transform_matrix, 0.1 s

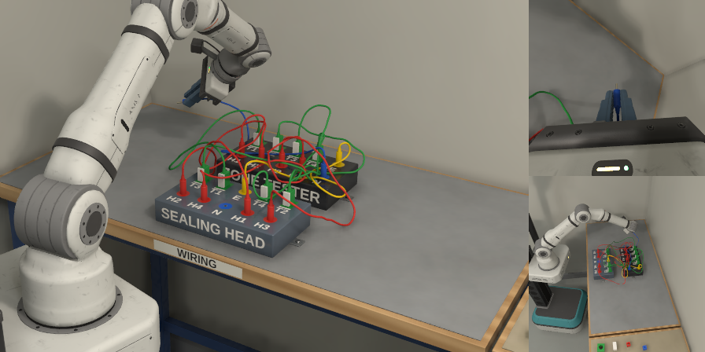R 639 373 133, -16 72 -67, 64 60 49, 11. Base. Camera -534 -1001 805, 65 63 -43, 70 -71 2
matrix: -0.755 0.636 -0.162 0.639 0.348 0.597 0.723 0.373 0.556 0.489 -0.672 0.133; gripper: 0.011
base: 0.000 0.000 0.000

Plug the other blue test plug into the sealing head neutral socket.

matrix: -0.854 0.493 -0.163 0.623 0.255 0.672 0.696 0.345 0.453 0.553 -0.699 0.144; gripper: 0.000
